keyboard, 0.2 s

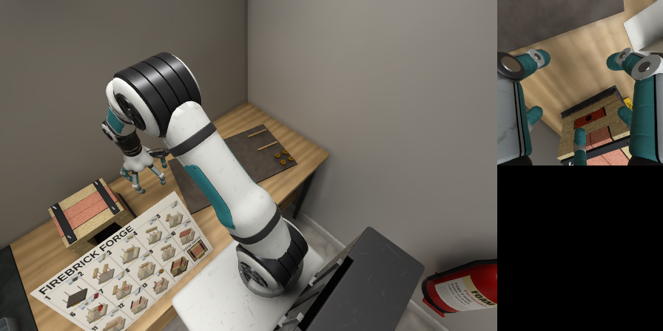R -382 709 490, -1 100 0, -68 0 -74, 114, tips 0 -68 147, 60 -20 146, 37 52 147, -37 51 146, -60 -20 147. Base. Camera 900, 0 79 61, 100 0 0

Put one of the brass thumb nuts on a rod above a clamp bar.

> d41 f9 w18 x18 thumb 0 5 0 index -6 2 0 middle -4 -5 0 ring 4 -6 0 little 6 2 0
